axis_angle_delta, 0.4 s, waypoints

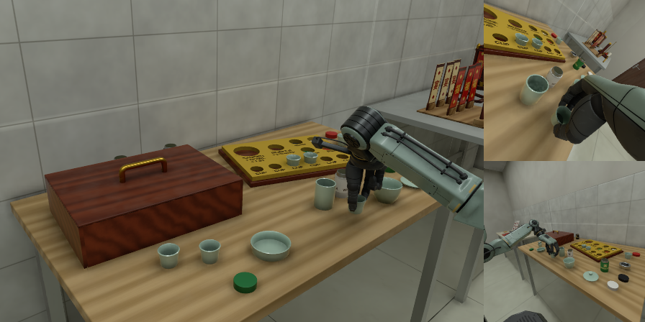R 426 -86 61, 1 -2 -100, 27 -96 2, 36, tips 19 26 148, 31 81 150, 8 82 149, -13 48 74. Base. Camera -39 771 555, 66 -64 -40, -69 -72 3

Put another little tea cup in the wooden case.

position: 4.9 -4.3 6.2; rotation: -0.03 -0.04 1.00 3.8; gripper: 2.1; thumb: 0.1 1.3 -0.2; index: -0.1 -0.6 -0.1; middle: 0.0 -0.5 -0.1; ring: 0.0 0.1 -0.3
